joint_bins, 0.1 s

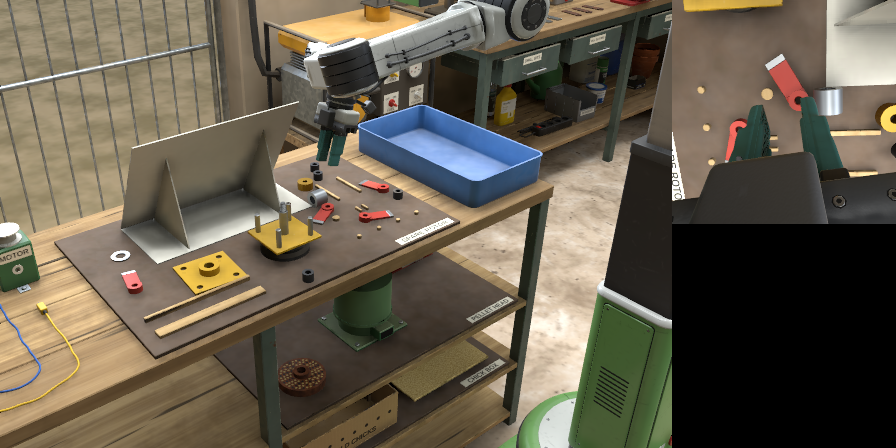R joints -84 82 108 116 -61 -90 -133, 639 230 159, -4 32 -95, 99 13 0, 28. Torso joints 580. Base. Camera -628 1198 903, 68 -53 -50, -62 -78 -1

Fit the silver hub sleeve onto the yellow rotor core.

136 127 132 133 137 119 117 160 128 128 128 128
